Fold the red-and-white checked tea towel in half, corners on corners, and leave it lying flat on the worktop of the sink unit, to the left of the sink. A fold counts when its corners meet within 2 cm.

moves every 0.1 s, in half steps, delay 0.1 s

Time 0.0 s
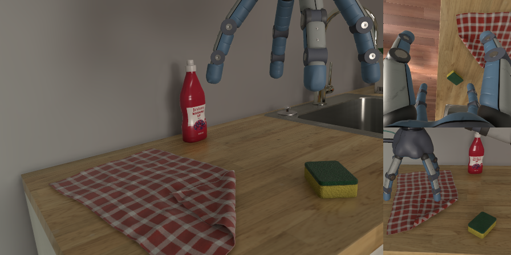C515 R529513339494600495506505600150t500414647i586500647m500586647r414500647e591474366

hold
Ri503500499r497500499
Ri511500495r489500495
Ri520500489r480500489
Ri519500489r481500489
Ri516500489r484500489
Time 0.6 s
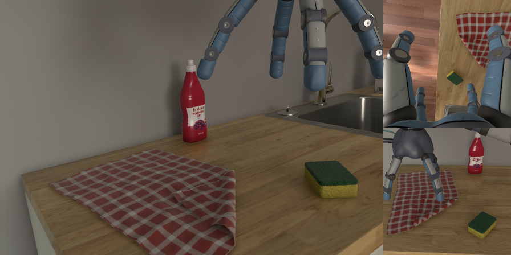C515 R529513339494600495506505600150t500414647i603500638m500586647r397500638e591474366

Ri511500491r489500491
Ri507500494r493500494
hold
hold
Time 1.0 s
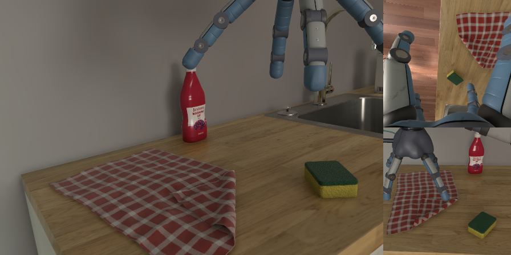C515 R529513339494600495506505600150t500414647i614500630m500586647r386500630e591474366

R500504504500496500500t500504500m500496500
R503508508500490502500t500507500m500493500
R503516516500482506500t500510500m500491500
R505522522501476508500t500510500m500490500
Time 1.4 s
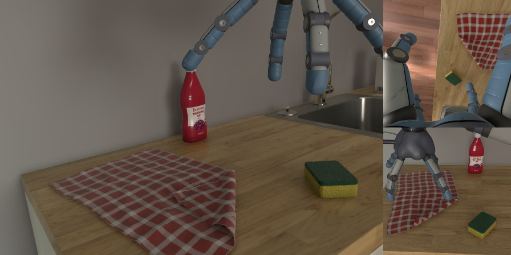C515 R530515341493600495498505600140t500422647i614500629m500578647r386500629e592476367

R508526526503472508500t500508500m500490500
R508528526503468508500t500507500m500490500
R510528527503466508500t500505500m500489500
R512526527503468508500t500506500m500489500
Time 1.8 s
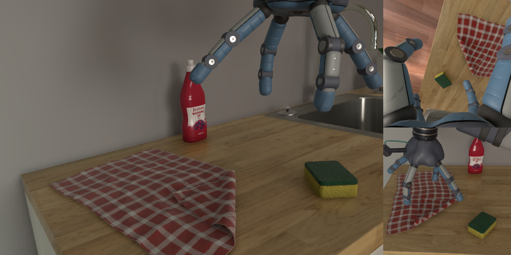C515 R532521348488599494472502596115t500433647i614500629m500564647r386500629e598481371

R512524527505468508500t500506500m500489500
R512524527505468508500t500507500m500489500
R514524527505468510500t500508500m500489500
R516522527505468510500t500508500m500489500
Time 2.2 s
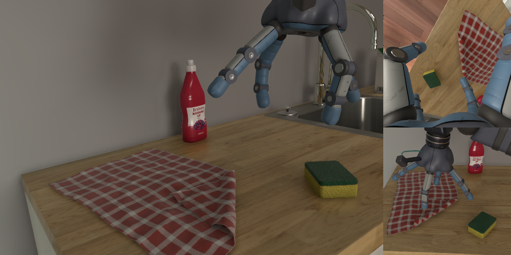C515 R534526353483598494452497588095t500440647i614500629m500552647r386500629e605486375

R516520527507468508500t500508500m500489500
R516518527507470508500t500507500m500489500
R518518525507470510500t500508500m500488500
R520518525507468510500t500509500m500488500
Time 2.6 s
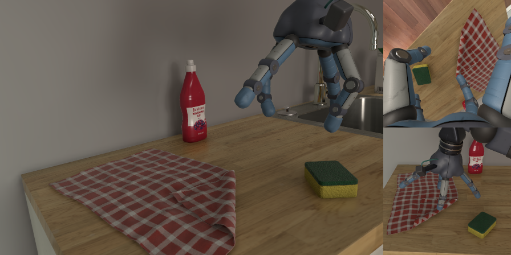C515 R537530358478597494433490573072t500450647i614500629m500539647r386500629e612490379

R520516525509468509500t500510500m500488500
R520514525509468507500t500510499m500488499
R520514525509468507500t500511499m500488499
R520512525509470509500t500511500m500494500
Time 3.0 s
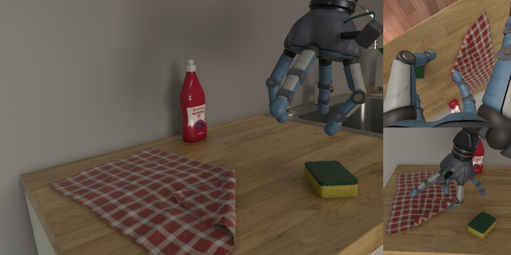C515 R542533364474596494418481554045t500463646i614500629m500524647r386500629e620493382

R524512524509470509500t500511500m500495500
R524510524511470509500t500511500m500497500
R522508523511472507500t500511500m500497500
R519506519508476505500t500504498i499500501m500492497r501500501
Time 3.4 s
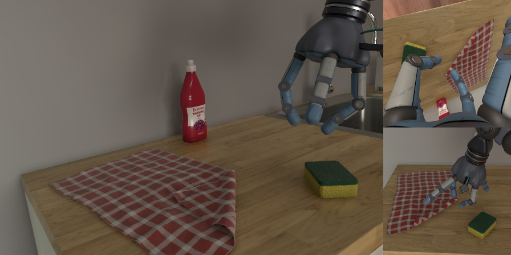C515 R546535369469595494410472532026t500478647i614500629m500520647r386500629e629496385

R515504513506482506500t500512494i496500503m500479489r504500503
R511504511506486506500t500502500i501500500m500501500r499500500
R507502508504492502500t500504499i500500501m500497498r500500501
Rt500508496i496500503m500491495r504500503
